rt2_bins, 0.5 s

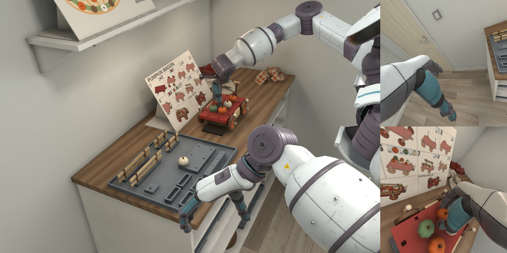R 767 -286 110, -5 0 -100, 51 -86 -3, 33, tips 21 30 153, 34 83 155, 9 84 155. L 378 538 268, 1 0 -100, -83 -56 -1, 119, tips 21 14 152, 30 -130 154, 6 -130 154. Base. Camera 120 1052 897, 44 -72 -53, -87 -49 -6

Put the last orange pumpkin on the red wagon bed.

0 128 128 127 128 128 128 163 127 123 128 128 135 128 128 135 128 128 128 128 128 128 128 0 128 128 128 128 128 128 128 128 128 128 128 128
